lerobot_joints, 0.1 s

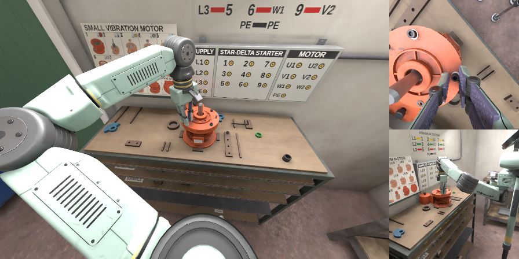R joints -76 113 71 108 62 96 93, 647 106 163, 5 -4 -100, -75 66 -7, 16. Torso joints 620. Base. Head 9 43. Camera 237 12 495, 72 11 -68, 15 -99 0
{"j1.pos": -75.7, "j2.pos": 112.6, "j3.pos": 70.6, "j4.pos": 107.6, "j5.pos": 62.1, "j6.pos": 96.3, "j7.pos": 93.3, "grip.pos": 14, "t1.pos": 620.4, "forward.pos": 0.0, "left.pos": 0.0, "turn_left.pos": 0.0, "pan.pos": 8.7, "tilt.pos": 43.2}

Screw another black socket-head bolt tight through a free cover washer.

{"j1.pos": -76.1, "j2.pos": 112.9, "j3.pos": 70.8, "j4.pos": 107.7, "j5.pos": 61.7, "j6.pos": 95.8, "j7.pos": 64.4, "grip.pos": 13, "t1.pos": 620.6, "forward.pos": -0.1, "left.pos": 0.0, "turn_left.pos": 0.0, "pan.pos": 8.7, "tilt.pos": 43.2}
